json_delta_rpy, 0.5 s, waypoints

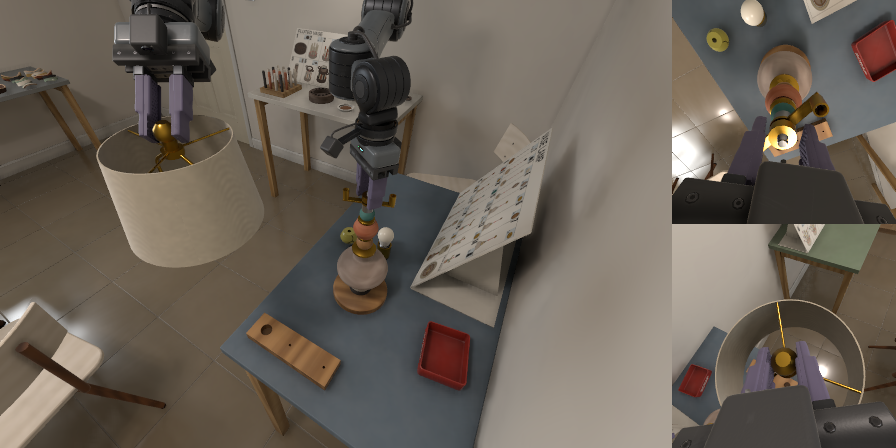R 774 -97 1261, 72 9 -69, 14 -99 1, 26. L 631 167 1066, 0 0 -100, 89 45 -1, 37. Base. Camera 1105 139 1428, -73 -6 -68, -8 100 0

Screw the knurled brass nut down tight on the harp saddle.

{"right": {"position": {"x": -0.1, "y": 0.0, "z": 0.6}, "grip": 0.16}, "left": {"position": {"x": -0.6, "y": 0.7, "z": 0.2}, "rotation": {"roll": 0.3, "pitch": -0.2, "yaw": 62.3}}, "base": {"forward": 0.0, "left": 0.2, "turn_left": 0.0}}
